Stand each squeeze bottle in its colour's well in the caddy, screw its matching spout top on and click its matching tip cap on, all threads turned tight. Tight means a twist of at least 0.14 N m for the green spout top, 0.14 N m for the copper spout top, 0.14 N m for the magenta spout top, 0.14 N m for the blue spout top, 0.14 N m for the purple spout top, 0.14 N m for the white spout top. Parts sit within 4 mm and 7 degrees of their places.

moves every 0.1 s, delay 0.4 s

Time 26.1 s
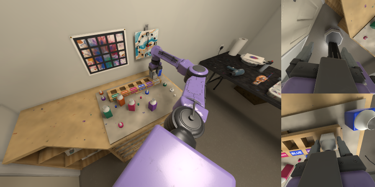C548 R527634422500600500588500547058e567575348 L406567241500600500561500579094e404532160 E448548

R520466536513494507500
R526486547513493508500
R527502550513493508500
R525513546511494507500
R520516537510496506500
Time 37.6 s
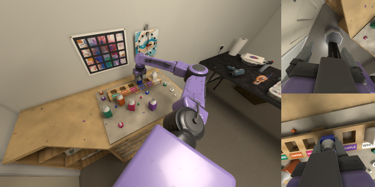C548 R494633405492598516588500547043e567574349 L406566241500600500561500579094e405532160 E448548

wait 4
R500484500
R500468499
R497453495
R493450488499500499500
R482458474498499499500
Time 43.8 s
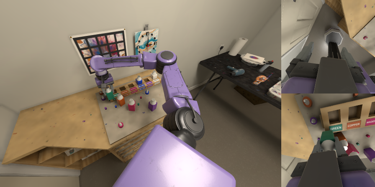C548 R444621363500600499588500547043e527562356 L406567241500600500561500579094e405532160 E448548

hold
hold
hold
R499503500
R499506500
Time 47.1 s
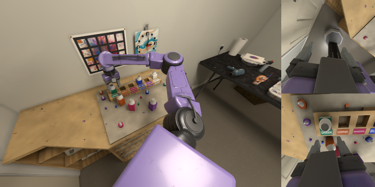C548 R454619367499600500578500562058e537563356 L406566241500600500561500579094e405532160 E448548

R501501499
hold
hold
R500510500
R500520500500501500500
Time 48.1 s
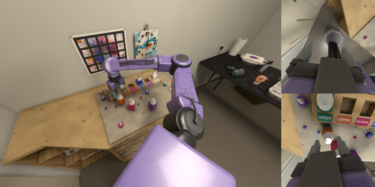C548 R461622357500600500571500570058e545565356 L406566241500600500561500579094e405532160 E448548

R500510500e500507501
hold
hold
hold
R500500500500500500482
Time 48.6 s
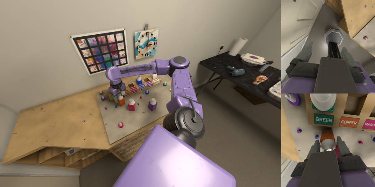C548 R461634357500600500571500570058e545568356 L406566241500600500561500579094e405532160 E448548

hold
hold
hold
hold
hold
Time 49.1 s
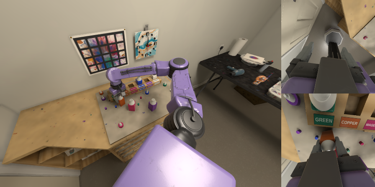C548 R461635357500600500571500570043e545570356 L406567241500600500561500579094e404532160 E448548

R503487499500501500500
R506475501500503500500
R516463508500506500500
R523461518500509500500
R520468534500511500500
R510479548500513500500
R496491557500513500500
R485499558500513499500e475497505
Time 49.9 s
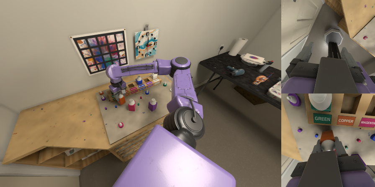C548 R463629357500600500573500568043e547568355 L406567241500600500561500579094e405532160 E448548

R480503553501511499500
R481505543501509500500
R487503528501506500500
hold
hold
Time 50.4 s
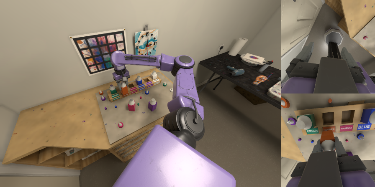C548 R466621375500600499584500554043e547566355 L406567241500600500561500579094e404532160 E448548

R499500501
hold
hold
R499502500
R500506500500500501500
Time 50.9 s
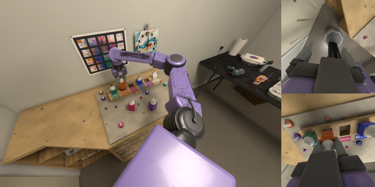C548 R461622387501600500588500547043e539565356 L406566241500600500561500579094e405532160 E448548

R500511500
R500515500
R500520500
R500524500
R500522500
R500517499
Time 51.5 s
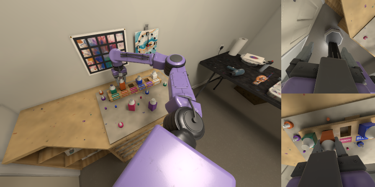C548 R461624387500600500588500547043e539566356 L406566241500600500561500579094e405532160 E448548

hold
hold
R500500500
hold
hold
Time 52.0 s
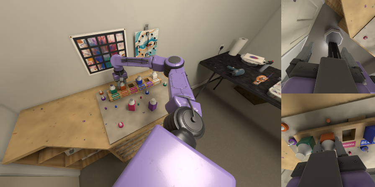C548 R461633387500600500588500547043e539568357 L406566241500600500561500579094e405532160 E448548

hold
R500500500500500500515
hold
hold
hold
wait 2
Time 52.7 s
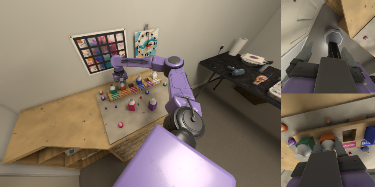C548 R461633387500600500588500547057e539568357 L406566241500600500561500579094e405532160 E448548

R501487497500502500500
R504475493500506500500e506495499
R510466480500511500500e517493497
R517466467500516500500e527494495
R523472455500519500500e534496493
R527479449500521500500e537499491
R529486446500521499500e537503490
R529491444499521499500e534508490
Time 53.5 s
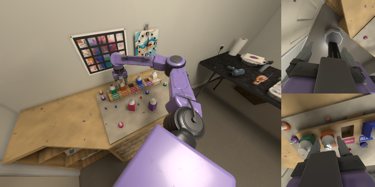C548 R462627385500600500591500542058e541567356 L406566241500600500561500579094e405532160 E448548

R529495443499521499500
R529498444499521500500
R526501451499519500500
R522503459499515500500
R514503474499510499500
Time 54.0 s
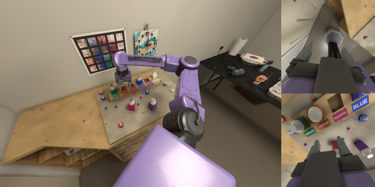C548 R472618365499600501599500516058e555567353 L406566241500600500561500579094e405532160 E448548

hold
hold
R500501499
hold
hold
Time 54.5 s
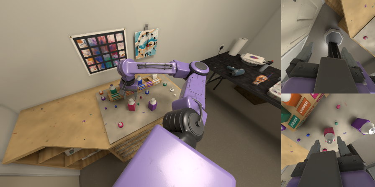C548 R482618347499600501600501491058e566571349 L406566241500600500561500579094e404532160 E448548

R500510500
R500520500500501500500
R500532500
R500536500
R501534500
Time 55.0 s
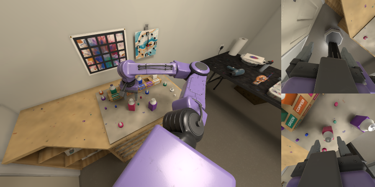C548 R482619345500600500599500490058e566571349 L406566241500600500561500579094e405532160 E448548

R501527499
R500517499
R500509499
R500504500
hold
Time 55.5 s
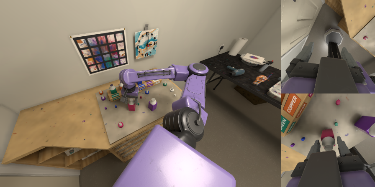C548 R483631345500600500599500489058e566573349 L406566241500600500561500579094e405532160 E448548

hold
R500500500500500500482
hold
hold
hold
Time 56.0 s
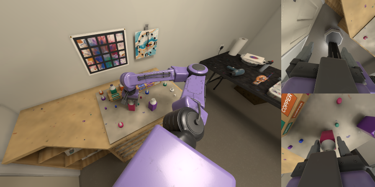C548 R483635345500600500599500489058e566574349 L406566241500600500561500579094e405532160 E448548

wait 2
R500489503500498500500
R501478509500496500500
R501470526500490500500
R502469542500485500500
R502474556500481500500
R501479562500479500500
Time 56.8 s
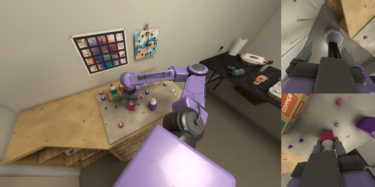C548 R483633346500600500599500490043e566574349 L406566241500600500561500579094e405532160 E448548

R499484565501478500500
R496487565501478500500
R493492565501478500500
R490497564501479500500
R487502557501481500500
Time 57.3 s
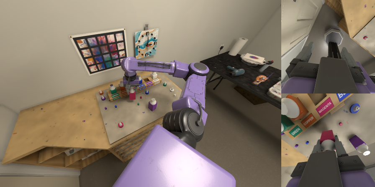C548 R483623364500600499599500512043e566572349 L406566241500600500561500579094e405532160 E448548

R486506547501484500500e470496510
R489505530501489500500e478499507
hold
R498501504
hold
